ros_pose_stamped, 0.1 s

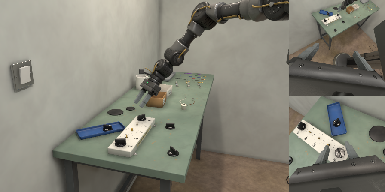R 380 -729 117, 64 0 -77, 0 -100 0, 50. L 392 63 485, -5 -73 -68, -100 6 1, 110. Camera 904 347 554, -43 -84 -32, -89 45 0
right_pose: {position: {x: 0.3801, y: -0.7293, z: 0.1174}, orientation: {x: 0.941, y: 0.001, z: 0.340, w: 0.000}}
right_gripper: {position: 0.0502}
left_pose: {position: {x: 0.3917, y: 0.0631, z: 0.4846}, orientation: {x: 0.631, y: -0.664, z: 0.272, w: 0.295}}
left_gripper: {position: 0.1100}

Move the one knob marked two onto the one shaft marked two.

right_pose: {position: {x: 0.3680, y: -0.7280, z: 0.1091}, orientation: {x: 0.938, y: 0.059, z: 0.340, w: -0.023}}
left_pose: {position: {x: 0.3921, y: 0.0629, z: 0.4845}, orientation: {x: 0.631, y: -0.664, z: 0.272, w: 0.295}}
